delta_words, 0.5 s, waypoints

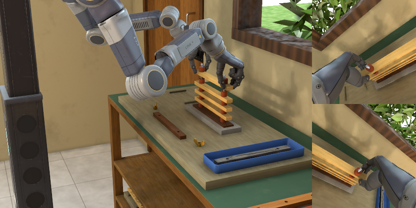R 238 477 1579, -2 100 7, 94 -1 35, 19, tips 15 29 124, 24 63 125, 7 63 125, -10 43 56, -22 42 51. L 159 478 1793, 2 100 -7, -94 -1 -35, 19, tips 15 -28 124, 24 -62 126, 6 -62 125, -10 -42 56, -22 -42 51. Base. Camera 675, -1 32 95, 100 2 0

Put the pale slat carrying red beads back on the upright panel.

R down 14 away 1 tipaway 0 open 3t500498500i500502500m500502500r500500500l500500500 L down 15 tipaway 0 open 3t500502500i500498500m500498500r500501500l500500500 B500500500
